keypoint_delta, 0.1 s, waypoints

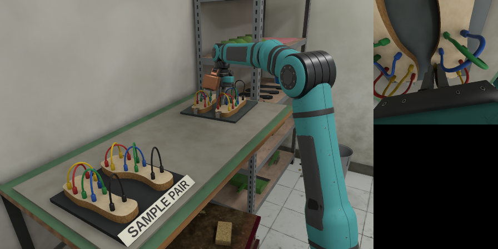R 131 425 1231, -8 98 -19, 91 0 -42, 10. Camera 490, -2 39 92, 100 6 0

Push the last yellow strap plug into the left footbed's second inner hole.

R500516498508499496490499504
